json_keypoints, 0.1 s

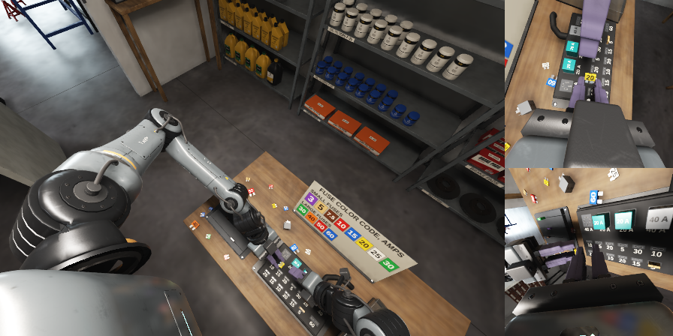R 327 -2 133, -11 56 -82, 16 -80 -57, 16. L 303 62 114, 14 -69 -71, -98 -19 0, 18. Base. Camera 196 55 893, 26 40 -88, 84 -55 0
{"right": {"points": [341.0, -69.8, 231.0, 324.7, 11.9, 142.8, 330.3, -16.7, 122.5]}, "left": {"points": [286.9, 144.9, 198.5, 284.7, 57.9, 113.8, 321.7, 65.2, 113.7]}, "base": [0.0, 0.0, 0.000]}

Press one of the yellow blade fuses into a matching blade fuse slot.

{"right": {"points": [331.8, -66.2, 228.4, 313.3, 25.8, 151.6, 318.3, 0.0, 127.6]}, "left": {"points": [286.7, 144.8, 198.4, 288.9, 58.8, 113.6, 317.0, 64.3, 113.5]}, "base": [-0.1, 0.0, 0.000]}
